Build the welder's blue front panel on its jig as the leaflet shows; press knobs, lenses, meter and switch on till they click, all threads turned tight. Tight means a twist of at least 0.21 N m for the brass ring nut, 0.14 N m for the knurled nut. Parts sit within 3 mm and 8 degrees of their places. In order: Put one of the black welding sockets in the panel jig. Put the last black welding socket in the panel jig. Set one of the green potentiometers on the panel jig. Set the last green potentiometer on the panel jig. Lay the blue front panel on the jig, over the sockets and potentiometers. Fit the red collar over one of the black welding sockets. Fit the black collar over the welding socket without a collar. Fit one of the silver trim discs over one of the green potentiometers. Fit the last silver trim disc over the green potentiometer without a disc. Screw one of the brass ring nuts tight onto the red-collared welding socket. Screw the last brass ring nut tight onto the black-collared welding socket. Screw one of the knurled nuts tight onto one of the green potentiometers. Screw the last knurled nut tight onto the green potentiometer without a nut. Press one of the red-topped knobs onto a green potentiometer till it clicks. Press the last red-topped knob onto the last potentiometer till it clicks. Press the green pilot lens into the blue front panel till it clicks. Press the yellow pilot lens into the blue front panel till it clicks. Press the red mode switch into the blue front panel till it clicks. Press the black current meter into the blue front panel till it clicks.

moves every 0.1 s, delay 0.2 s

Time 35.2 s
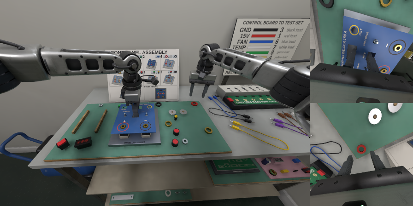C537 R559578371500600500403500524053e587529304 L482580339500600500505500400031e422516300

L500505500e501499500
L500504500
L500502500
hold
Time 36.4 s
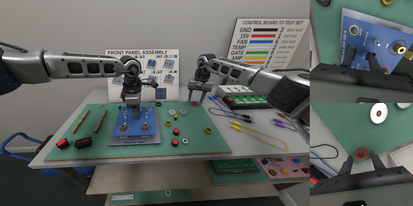C537 R559589371500600500403500524053e587534304 L482583339500600500504500400041e422517300

hold
hold
R500500500500500500473
hold
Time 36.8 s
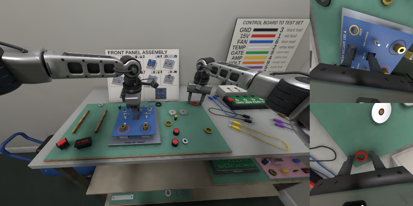C537 R559591371500600500403500524053e587535304 L482583339500600500504500400041e422517300

hold
hold
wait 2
R500492500 L500490500
R498483499 L499480500
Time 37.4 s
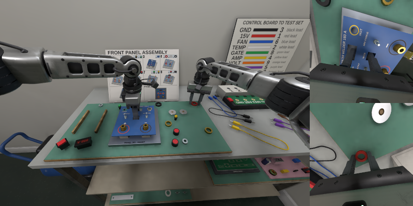C537 R559591371500600500403500524035e587535304 L482583339500600500504500400041e422516300

R485478490 L493473499
R470479481 L484474497
R460480475 L469478495500499500500
R455482473 L456484493500498500503
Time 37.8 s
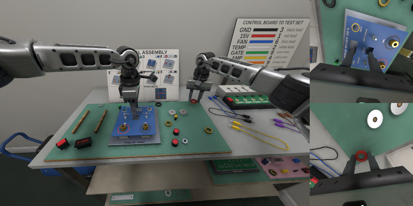C537 R555585368500600500403500524035e588533304 L480574338500600500504500400041e421513299

R453484471 L449490492
R452486471 L448496491500499500500e463500475
R453488470 L448500491500498501500
R453489470e481490506 L448502491
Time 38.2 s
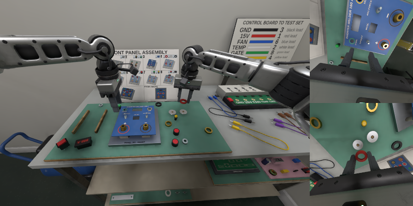C537 R536577356501600500403500524035e586529305 L462568336501600500506500400044e407511291

R452490470 L447505491499498500500
R452491470 L448507491499498500503
R452492470 L450510492
R452493470 L453511493500499501500
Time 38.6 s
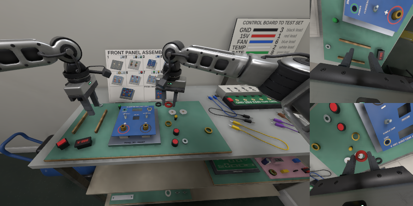C537 R518573345501600500403501524035e578526307 L442569332500600500509500400044e393514279

R452495470 L460513494
R452497471 L469513495500499500500
R453499471 L481512497
R454501472 L491509498e497501495
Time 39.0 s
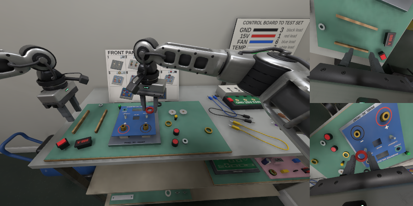C537 R497570332501600500403501524035e565523310 L422574329500600500510500401047e383519268

R461505476 L497505499
R469508481 L499501500
R481510488
R490510494
